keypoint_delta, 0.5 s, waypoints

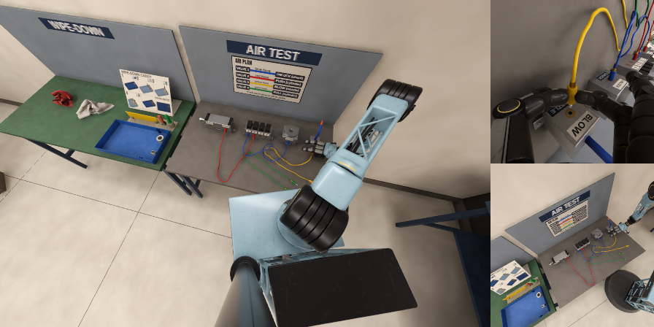R 476 1048 618, -65 67 35, -67 -73 15, 8, tips 0 -18 158, 30 94 177, 0 14 159, -30 93 177. Camera 1093, 0 89 45, 100 0 0

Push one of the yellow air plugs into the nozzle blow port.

R503500513492495493502507490t500506497i500500500m500488493r500499500
